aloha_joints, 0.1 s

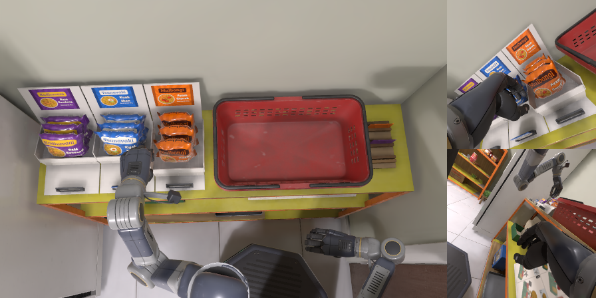R joints 38 -16 -19 105 60 -112 -101, 248 -55 727, -3 50 -87, -6 86 50, 18, tips 15 30 124, 21 63 125, 4 63 126, -13 64 121, -28 66 109. L joints 85 45 -25 120 53 -108 -2, 349 461 985, 18 2 -98, -95 -26 -18, 18, tips 15 -31 124, 21 -63 125, 4 -64 125, -12 -64 122, -27 -66 109. Torso joints 495. Base. Camera 149 215 2061, 26 5 -96, 21 -98 0
[1.475, 0.787, -0.438, 2.094, 0.925, -1.890, -0.035, 0.18, 0.015, -0.031, 0.124, 0.021, -0.063, 0.125, 0.004, -0.064, 0.125, -0.012, -0.064, 0.122, -0.027, -0.066, 0.109, 0.667, -0.287, -0.331, 1.830, 1.041, -1.949, -1.759, 0.19, 0.015, 0.030, 0.124, 0.021, 0.063, 0.125, 0.004, 0.063, 0.126, -0.013, 0.064, 0.121, -0.028, 0.066, 0.109, 0.495, 0.000, 0.000, 0.000]

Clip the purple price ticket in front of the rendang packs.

[1.456, 0.961, -0.610, 2.194, 0.991, -1.998, 0.295, 0.19, 0.015, -0.030, 0.124, 0.021, -0.063, 0.125, 0.004, -0.064, 0.125, -0.013, -0.064, 0.122, -0.027, -0.066, 0.109, 0.666, -0.287, -0.332, 1.831, 1.042, -1.949, -1.757, 0.18, 0.015, 0.031, 0.124, 0.021, 0.063, 0.125, 0.004, 0.063, 0.126, -0.013, 0.064, 0.121, -0.028, 0.066, 0.109, 0.495, 0.000, 0.000, 0.000]
